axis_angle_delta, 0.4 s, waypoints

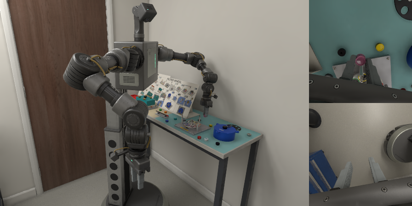R 242 -628 105, -1 0 -100, -74 68 1, 39. L 493 272 82, 0 0 -100, 43 -90 1, 24. Base. Camera 459 -1255 639, -23 93 -30, 97 24 1

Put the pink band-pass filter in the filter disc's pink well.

right position: 0.0 0.0 0.0
left position: -3.1 -4.6 4.2; rotation: 0.00 -0.01 -1.00 10.4; gripper: 1.4
base: 0.0 0.0 0.0
